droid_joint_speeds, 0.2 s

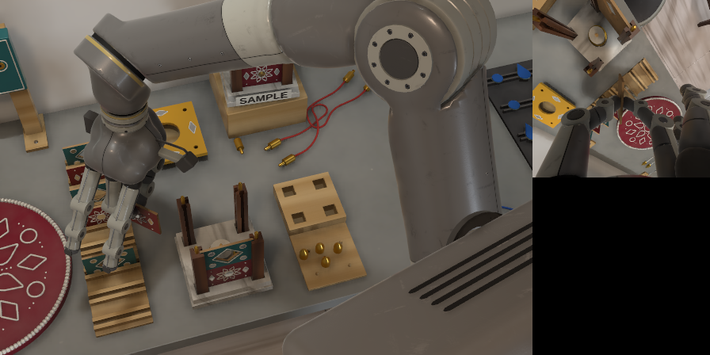R joints 15 28 42 104 -32 66 -108, 542 195 993, -6 10 -99, -54 84 11, 0, tips 0 -11 175, 30 103 172, 0 9 177, -30 107 170. Torso joints 740. Base. Camera -81 334 1931, 50 -29 -82, -49 -87 1

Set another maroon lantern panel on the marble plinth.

[0.32, -0.82, -0.09, 0.56, 0.68, -0.20, 1.13, 1.00, 0.000, 0.000, 0.000, 0.000, -0.018, 0.005, 0.000, 0.000, 0.000, 0.000, -0.007, 0.001, 0.000, 0.000, 0.000, 0.00]
